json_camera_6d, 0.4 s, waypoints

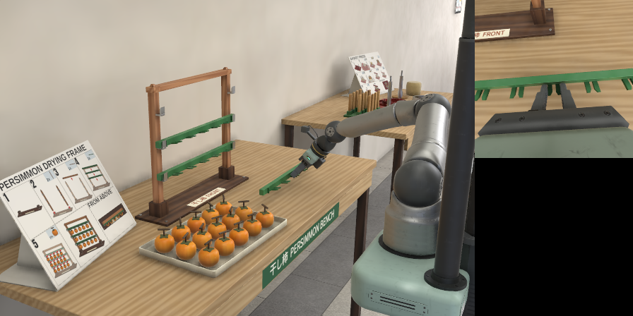R 215 54 2036, -55 64 53, 49 -26 83, 25. Base. Camera 714, 0 -96 -29
{"arm": {"position": [0.215, 0.054, 2.036], "rotation": [-0.670, -0.721, 0.176, 0.494, -0.257, 0.830], "gripper": 0.025}, "base": [0.000, 0.000, 0.000]}

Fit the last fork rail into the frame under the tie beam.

{"arm": {"position": [0.123, -0.039, 1.970], "rotation": [-0.670, -0.721, 0.175, 0.493, -0.256, 0.831], "gripper": 0.000}, "base": [0.000, 0.000, 0.000]}
